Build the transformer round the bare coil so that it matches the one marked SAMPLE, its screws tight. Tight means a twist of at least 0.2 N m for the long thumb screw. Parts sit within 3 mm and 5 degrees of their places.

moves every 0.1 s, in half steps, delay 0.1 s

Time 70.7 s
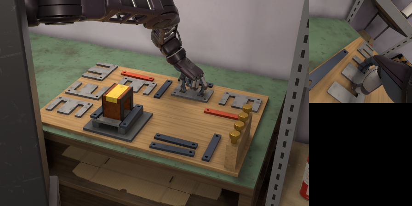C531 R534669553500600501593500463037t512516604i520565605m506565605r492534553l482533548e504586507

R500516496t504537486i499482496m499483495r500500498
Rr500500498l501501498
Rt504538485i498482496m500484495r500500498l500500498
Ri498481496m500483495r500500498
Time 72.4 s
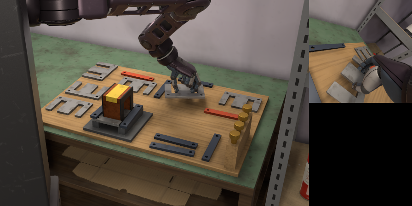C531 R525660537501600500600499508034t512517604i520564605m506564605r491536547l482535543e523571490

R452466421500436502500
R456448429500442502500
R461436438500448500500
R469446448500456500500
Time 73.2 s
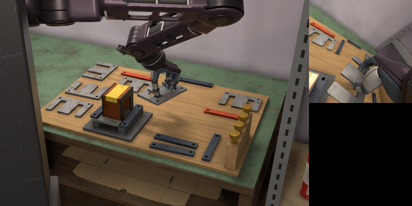C531 R509647509501600500563499578034t512517604i520564605m506564605r491536547l482535543e535564454

R462548456498460502500e499498526
R462540468498468502500e496506532
R463526480500476500500
R471514490500488500500
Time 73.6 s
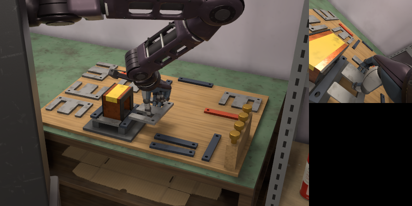C531 R501656501500600500540500592034t512517604i520564605m506564605r491536547l482535543e535565460

R482506499
R492500502
R496498502
hold
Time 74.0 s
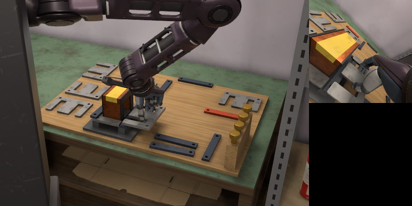C531 R498658501500600500537500593034t512517604i520564605m506564605r491536547l482535543e534566463

hold
R498496500
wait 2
R492500504
R486502507502500502500
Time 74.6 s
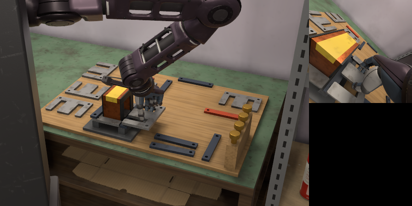C531 R498658501500600500537500593034t512517604i520564605m506564605r491536547l482535543e534567463

R477500511
R469498510
R467496512t506538484m499482493
R467498512
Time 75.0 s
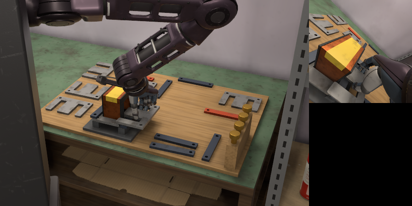C531 R493659504499600501537500593034t512517604i520564605m506564605r491536547l482535543e533570468

R475498509
R486498505
R494500502
hold
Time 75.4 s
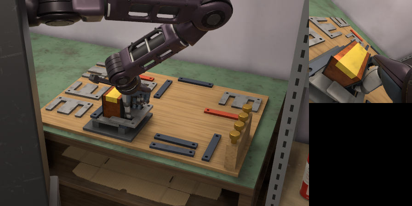C531 R489659505499600501537500593034t514517605i520564605m506563605r491536547l482535543e531572472

R498500500
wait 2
R498500500t502530490i499486496m499486495
Rt501511498i500495499m500495499
Rt500499500i500501500m500501500
Rt500497500i500503500m500503500
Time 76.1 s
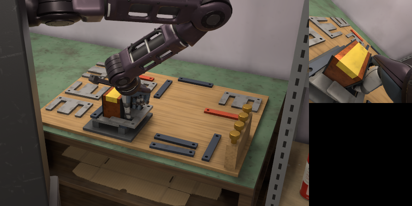C531 R489659505499600501537500593035t513516605i520564605m506564605r491536547l482535543e531572472

Rt500495500i500505500m500505500
Rt500491499i500508500m500508500r500500501l501498502
Ri500504500m500505500r500498505l500499502
Rt499496500i500499500m499500500r500499504l500498505
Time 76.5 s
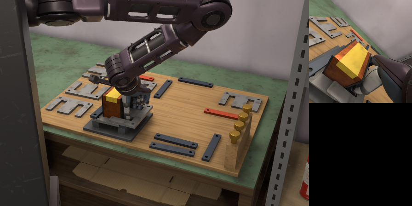C531 R489659505499600501537500593048t513510604i520571605m506570605r491536548l482534544e531572472

Rt499501500i500497500l500499503
Rt499503500i500499500m500499500r500500505l501499505
R498496500t500510500i500498500m500497500r500499503l501500502
R500486500t500501500i500499500m500499500r500500502
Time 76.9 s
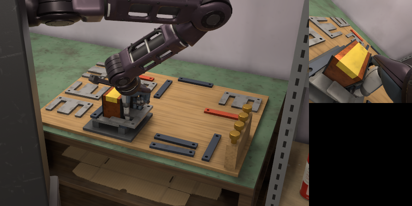C531 R489659505499600501537500593048t512509604i520569605m505570605r491534552l482533548e531572472

R504476496498500498500r500500501l500500501
R518480473r500500501
R533490452
R541498444
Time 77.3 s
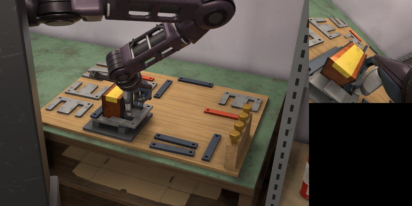C531 R492656501500600500537500593046t512510604i520568605m505568605r492534555l482533550e534567464

R543504450
R528520470
R507532490
R481524509
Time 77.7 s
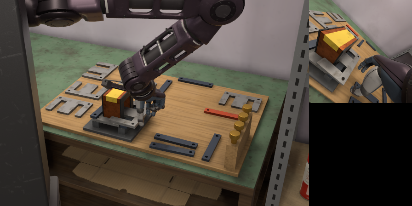C531 R499658493500600500537500593046t512510604i520568605m505568605r492534555l482533550e535565461

R463510516
R457500518
R459498516i500501500
R469500512
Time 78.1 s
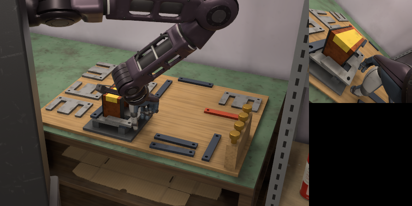C531 R493660496500600500537500593046t512510604i520568605m505568605r492534555l482533550e532571468

R480500507
hold
Ri501501500
R506496498
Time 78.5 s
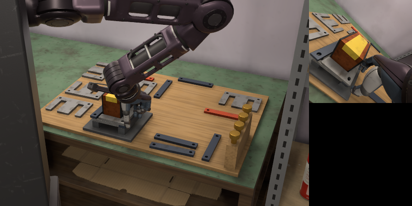C531 R490660497500600500538500593046t512510604i519569605m505568605r492534555l482533550e532572471

R514490493i502500500
R521476489
R523464489
R514472493i499500500
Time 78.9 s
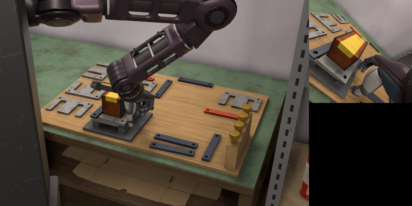C531 R493657495500600500537500593046t512510604i521569605m505568605r492534555l482533550e534566463

hold
hold
hold
hold
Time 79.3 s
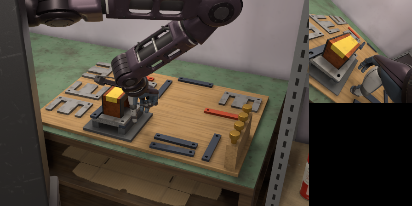C531 R495655495500600500537500593046t512510604i520569605m505568605r492534555l482533550e534565461

hold
hold
hold
R500500502
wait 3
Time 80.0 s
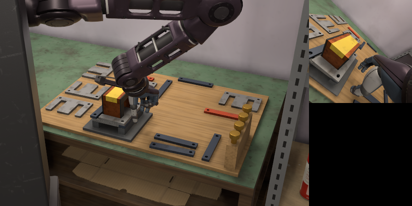C531 R495655495500600500537500593046t512510604i520569605m505568605r492534555l482533550e534565461

R500500500498492500500t500506500i500495500m500495500
R502500500494482502500
R506500500488468503500i500495500m500495500
R506498498482458503500t500504500i500495500m500495500
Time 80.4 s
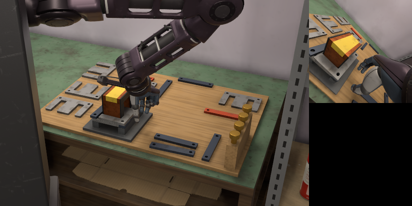C531 R495655495499600497529503596038t512514604i520565605m505564605r492534555l482533550e535564459

R506496498482458503500t500503500i500495500e499464482
R506496500486462503500t500503500
R506498500488466501500t501507499i500497499m500497499l500500499
R506498500488466499500t500502500i500499500m500499500l501500500
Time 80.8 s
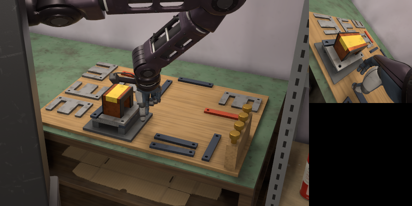C531 R498654494501599484496516599028t513519604i520559605m505560605r492534555l482533550e535556454

R504498500488466497500t501506499i500496499m500496499r500500499l500500499
R504500500488466497500t500499500i500501500m500501500r500500501l500500501
R504500500488464497500t500498500i500501500r500500501
R504500500488464495500t499497501r500500501
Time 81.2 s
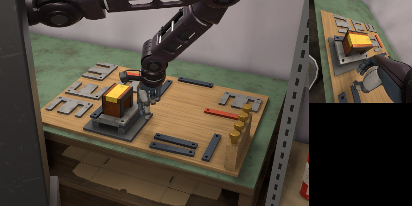C531 R499654494508597476472525593025t513521604i520559605m505559605r492534556l482533550e535553456

R504500500490464495500
R504502498492466496500
R504502498492466496500l500500499
R504500498492464496500
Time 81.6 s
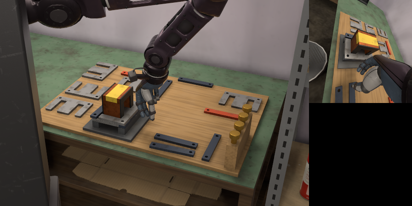C531 R500654493516595473453531583028t512519605i520559605m505560605r492534556l482533551e534552459

R502500498492462496500
R504500498494464496500
R504502496496464496500
R504502496496464496500
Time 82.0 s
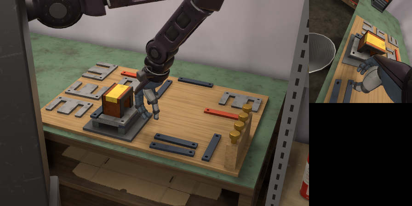C531 R502655493527593475432537563028t512519605i520559605m505560605r492534556l482533550e533550464

R504502496498464496500
R504502496498462498500
R504504494498462498500
R504504494498464498500
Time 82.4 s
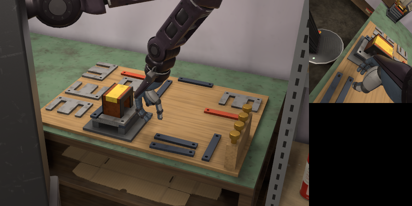C531 R504655493534592481420539545028t512519605i520559605m505560605r492534556l482533550e533550466

R504504496500464498500
R506504496500464500500
R506504494500464502500
R504504494500462502500
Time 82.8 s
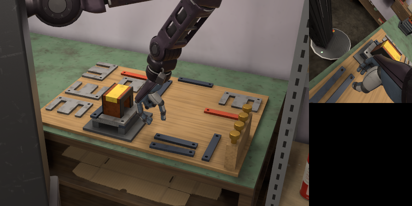C531 R506656492538592490411539522028t512519605i520559605m505560605r492534556l482533550e532550467

R504504496502462504500
R506504496502464506500
R506502496500464506500
R506502496500462506500
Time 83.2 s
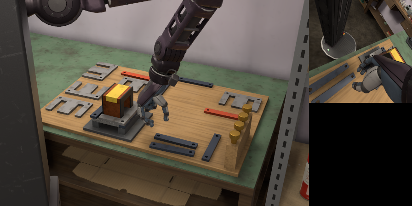C531 R507657491536593502407536494028t512519605i520559605m505560605r492534556l482533550e532550468

R506502496498464506500
R508502494498464506500
R506502494498464508500
R506502496497462510500
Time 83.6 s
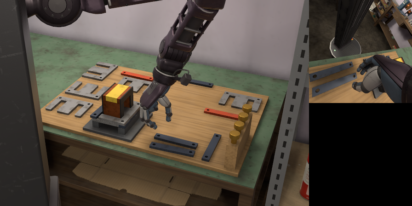C531 R509658490530595509409532472028t512519605i520559605m505560605r492534556l482533550e533551467

R510504497493450514500
R516506497489438517500
R518506497485432519500
R516506499483432517500
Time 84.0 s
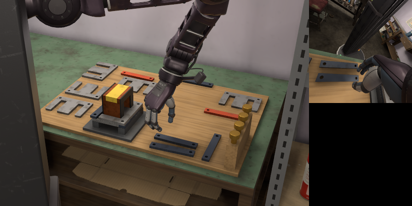C531 R512659490512599512428517433028t512519605i520559605m505560605r492534556l482533550e533558467

R514506499481438513500
R510506499483448509500
R506506500488462507500
R504504500490476503500
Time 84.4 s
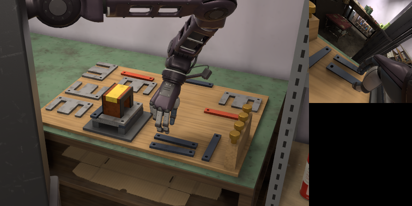C531 R514660489501600502458502409028t512519605i520559605m505560605r492534556l482533550e533567468

R502502500494488500500
hold
hold
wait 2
R498510498502500502500
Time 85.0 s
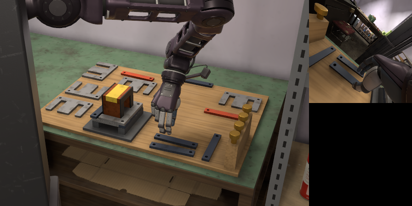C531 R515661489500600500463500407028t512519605i520559605m505560605r492534556l482533550e533570469

R498522496502500506500
R496532496
R498534498500500502500
R498528498
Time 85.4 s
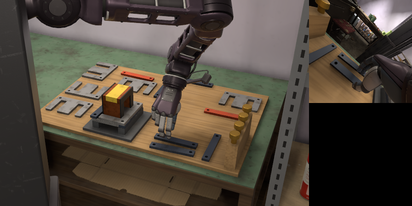C531 R515665489498600501463500407028t512519605i520559605m505560605r492534556l482533550e532572469

R498516500
R498506500500500500500
hold
hold
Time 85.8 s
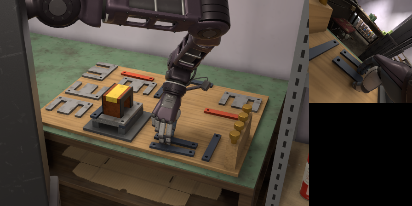C531 R515669489497600501463499407028t512519605i520559605m505560605r492534556l482533550e531576469

Rt500505500i500497501m500496501
hold
Rt500505500i500496500m500496500
Rt500506500i500493500m500494500
Rt500507499
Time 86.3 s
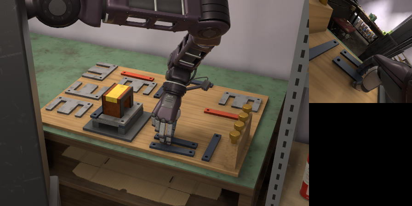C531 R515669489497600501463500407023t512520605i520557606m505556605r492534556l482533550e531576469

Ri500494500m500495500
Rt500508499i500498499m500494499
Rt500503499m500494499
Rt501507499i500496499m500498499r500500499
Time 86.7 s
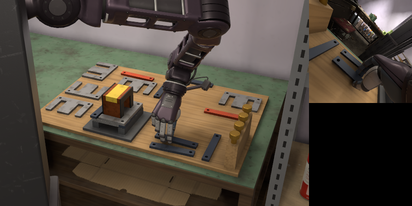C531 R515669489497600501463500407018t512522605i520552606m505551606r492534556l482533550e531576469

Rr500500498l501500499
Rr500500497l501500498
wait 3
R498512498t501513496i499495498m500496498r500501499l500501499
R496518498t502520494i498491497m500493497r500500498
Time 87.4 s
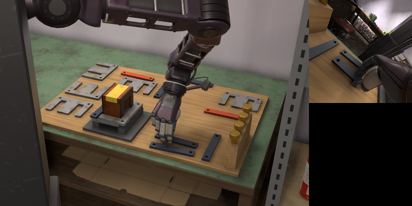C531 R515669489497600501463500407017t512522605i520551606m505551605r492534553l482533548e531576469

R496520498t503525491i498488495m500490495l500500498
Rr500500498l500500498
Rt503526491r500500498
Rr500500498l500501498
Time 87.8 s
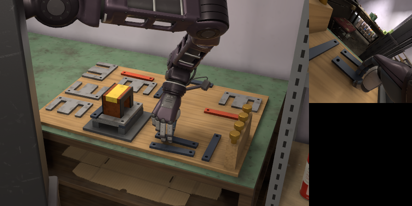C531 R515669489498600502463501407015t513522605i521550605m506550605r492534551l482533545e531576469

hold
R496510496r500501498l500501498
R496502496
R496496498
R496490498
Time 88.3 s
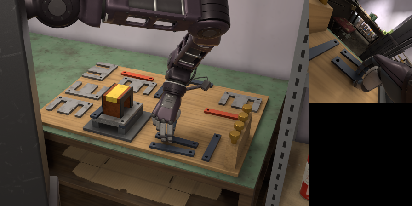C531 R515669489497600501463500407014t512523605i521550605m506550605r492535548l482535543e532576469

R496486498r500501499
R496482502500502500500
R495476512500512498500
R493468524500524498500
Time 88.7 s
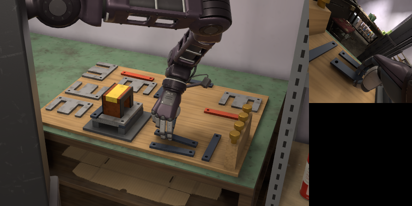C531 R514665490497600501460500408014t512523605i521550605m506550605r492536547l482535543e532573469

R488468539498540498500
R483472555498554496500
R478478569498564498500
R478482575500572500500
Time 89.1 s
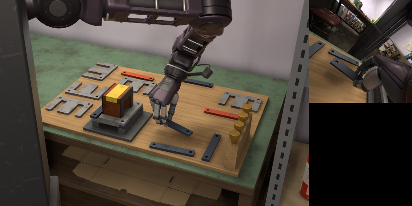C531 R511659500500600500429500429014t512523605i521550605m506550605r492536547l482535543e532573470

R478482577500576500500
R478482577500576500500
R477480579500576500500
R478480577500574500500
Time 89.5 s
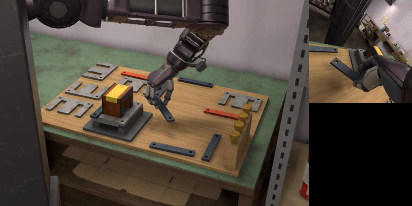C531 R507656517499600500403499477014t512523605i521550605m506550605r492536547l482535543e531575471

R478482573502572498500
R478484565502568498500
R479488551502556500500t504524491i497488496m498490495
R480494533502542500500
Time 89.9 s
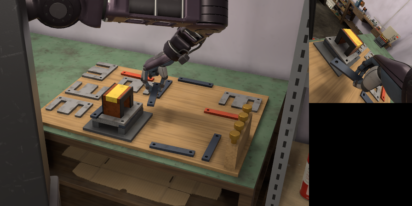C531 R503653530500600500402500522014t512523605i521550605m506550605r492536547l482535543e531575471

R483500515500524500500
R488502501500510500500
hold
hold
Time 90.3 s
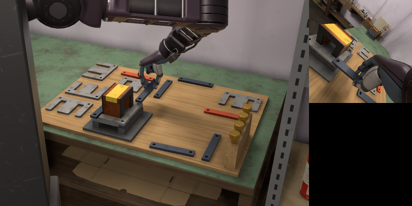C531 R500653533499600500407499537014t513523604i520551606m504550604r492536547l482535543e531574471

hold
hold
Rt502523492i498486495
hold
hold
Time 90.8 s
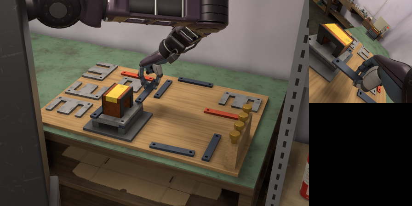C531 R500653533499600500407499536014t513523605i520551606m504550604r492536547l482535543e531574471

R489508485494498504500
R480516467488496507500
R475512452490498505500
R475502446
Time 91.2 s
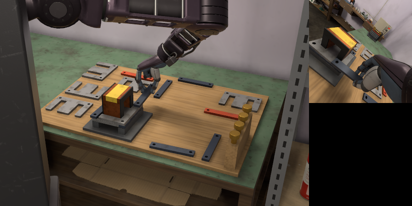C531 R497655527496600495406498535014t513523605i521550606m504550604r492536547l482535543e531574471

R477498451
R480500461
R485504479
R490508493t502524492m500491496
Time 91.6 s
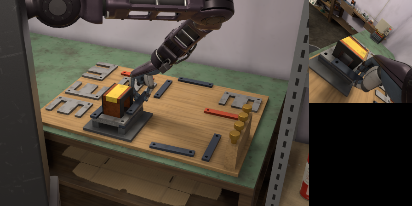C531 R494656519496600494406498535014t513523605i521550606m504550604r492536547l482535543e533569469

R494510500
R496508500
R496504500
hold
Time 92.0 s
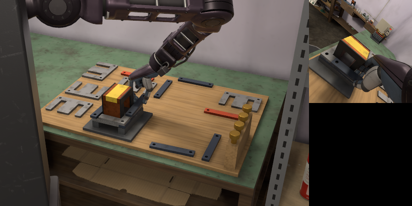C531 R493657519496600494406498535014t512523605i520550606m504550605r492536547l482535543e532570469

R498502500
hold
Rt503522492i497489495m500491496
Rt501510497i499495498m500496498
R498500500t500499500i500501500m500501500
Rt500497500i501503500m500503500
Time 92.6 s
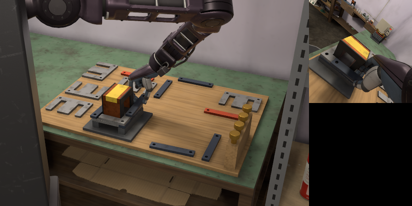C531 R493657519496600494406498535015t511522605i520550605m505550605r492536547l482535543e532570469

Rt500496500i500504500m500505500
R505500514504502496500t501494500i500510500m500508500r500499502l500499502
R514498533510506493500t501497500i500511500r500499503l500499503
R521500549510506493500t501500500i499510500
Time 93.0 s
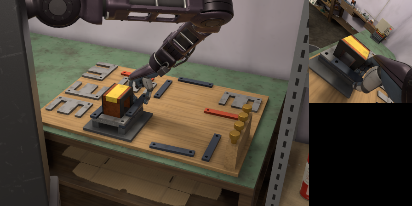C531 R494657521498600496407499536027t512517605i520556605m505557605r492535548l482534544e532570469

R523500557506502496500i499504500r500499505l501499504
R519500549i500499500
R516498533i500497500r500499504l501499503
R521502511t500501500i500497500
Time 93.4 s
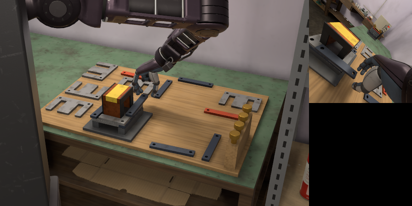C531 R499657531500600500407499538030t512518605i520562605m505559605r492534553l482533548e531577471

R530508494i500498500r500500502l500500501
R523508483m501500501l500500501
R505502482
R489500475
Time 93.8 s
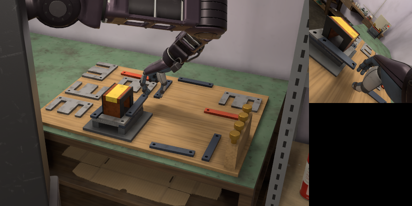C531 R504659530500600500407500538028t512519605i520560605m505560605r492534556l482532550e531576470

R484500465
R482500463
R484500465
R488498473
